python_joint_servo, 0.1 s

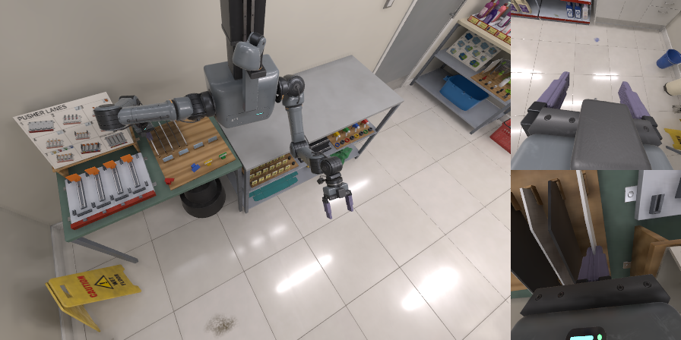R joints -32 106 -118 116 58 0 -116, -179 -550 926, 0 0 -100, 20 -98 0, 3. L joints 33 2 -9 105 21 -86 -11, 674 219 1147, 78 0 -62, 0 -100 0, 94. Torso joints 458. Base. Camera 851 -274 2075, -46 20 -87, 34 94 4
right.servo_j([-0.559, 1.845, -2.052, 2.029, 1.009, -0.007, -2.018])
right.gripper.move(0.003)
left.servo_j([0.576, 0.031, -0.165, 1.836, 0.365, -1.507, -0.200])
left.gripper.move(0.094)
torso.move(0.458)
base.move(0.000, 0.000, 0.000)

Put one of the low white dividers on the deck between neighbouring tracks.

right.servo_j([-0.595, 1.956, -2.068, 2.105, 1.033, 0.062, -2.025])
right.gripper.move(0.000)
left.servo_j([0.576, 0.030, -0.164, 1.835, 0.365, -1.506, -0.200])
